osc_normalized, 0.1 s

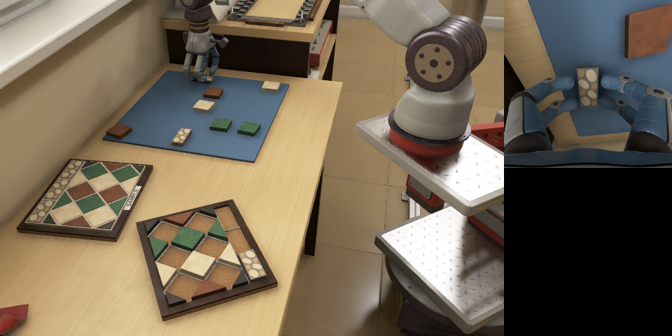R 588 -636 20, -1 0 -100, 77 63 0, 35, tips 18 -26 130, 18 25 130, -18 25 130, -18 -25 130. Base. Camera 1085 645 670, -37 -72 -59, -89 46 0

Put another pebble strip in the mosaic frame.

[0.000, -0.001, -0.013, 0.000, 0.000, 0.000, 0.52, 0.000, 0.007, -0.001, 0.000, -0.016, -0.004, 0.000, -0.018, -0.004, 0.000, 0.016, -0.004, 0.000, 0.000, 0.000]
